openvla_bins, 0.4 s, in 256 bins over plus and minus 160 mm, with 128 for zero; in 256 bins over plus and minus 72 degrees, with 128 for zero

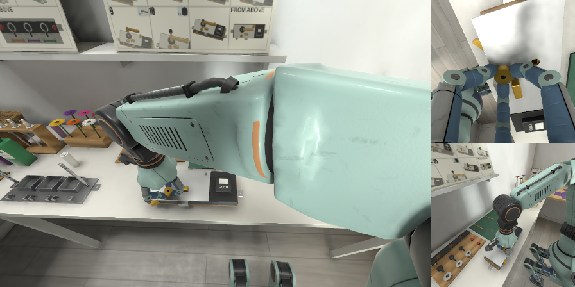R -138 138 418, 0 70 71, 73 -49 48, 19, tips 0 -18 146, 16 9 146, -15 9 146. Base. Head 3 45. Camera 468, 0 -70 -71

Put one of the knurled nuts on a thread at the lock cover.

128 130 130 128 128 128 9 128 128 128 128 128 128 128 128 128 128 128 128 128 128
